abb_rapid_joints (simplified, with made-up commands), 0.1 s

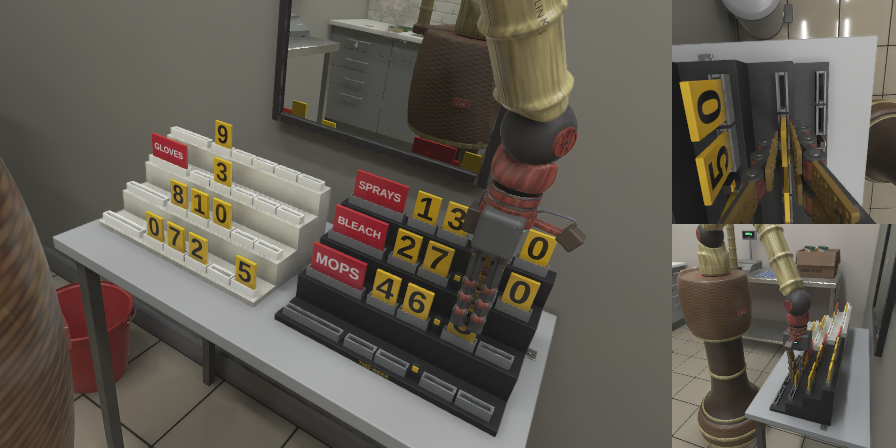R joints 18 49 32 63 0 35 -123, 675 -203 862, 0 0 -100, -96 -26 0, 14. Torso joints 389. Base. Camera 131 -399 1272, 65 58 -49, 71 -69 13
MoveAbsJ [17.6,49.3,32.5,62.9,0.5,35.1,-123.3], v10, fine, tool0;
g_MoveTo 14.0;
Set_torso [388.7];
Set_base [0.0,0.0,0.0];

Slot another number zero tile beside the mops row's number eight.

MoveAbsJ [17.7,48.6,32.8,63.5,0.8,34.5,-123.6], v30, fine, tool0;
g_MoveTo 30.0;
